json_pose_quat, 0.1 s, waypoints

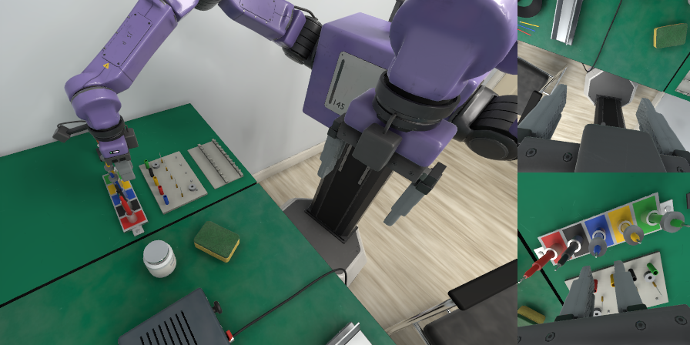R 598 -336 100, 0 0 -100, -32 -95 0, 28. L 432 137 340, 0 0 -100, 0 -100 0, 94. Base. Camera 692 182 600, -51 -44 -74, -71 70 7
{"right": {"position": [0.598, -0.336, 0.100], "rotation": [0.001, 0.987, -0.163, 0.002], "gripper": 0.028}, "left": {"position": [0.432, 0.137, 0.340], "rotation": [0.000, -1.000, 0.000, 0.001], "gripper": 0.094}, "base": [0.000, 0.000, 0.000]}

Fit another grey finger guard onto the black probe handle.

{"right": {"position": [0.543, -0.299, 0.101], "rotation": [0.000, 0.958, -0.286, -0.003]}, "left": {"position": [0.431, 0.137, 0.340], "rotation": [0.000, -1.000, 0.000, 0.000]}}
